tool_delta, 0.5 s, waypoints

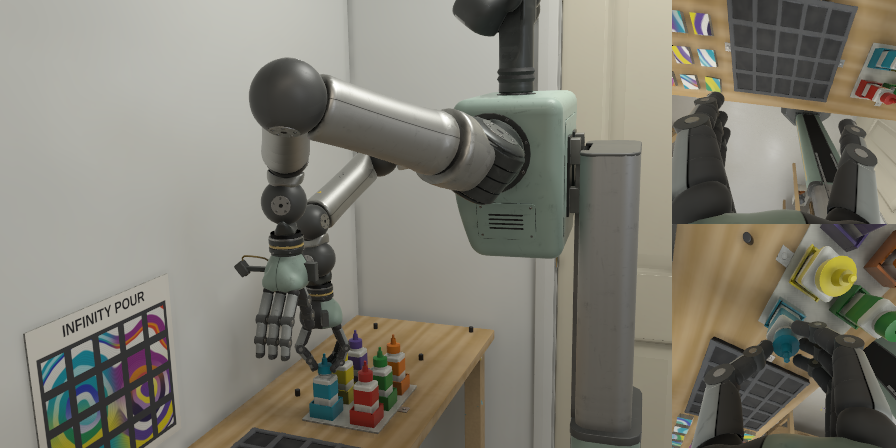R -53 630 1554, 1 100 -1, 98 -1 20, 27, tips 0 -21 144, 23 17 145, 0 24 147, -23 17 145. L -95 450 1244, 0 100 0, 37 0 93, 126, tips 0 76 145, 23 -74 147, 0 -74 147, -23 -74 147. Base. Camera 1575, -1 20 98, 100 4 0

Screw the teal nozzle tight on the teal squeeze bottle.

R501501501500500630485t500506499i500499500m500491498r500499500 L500500500 B500500500
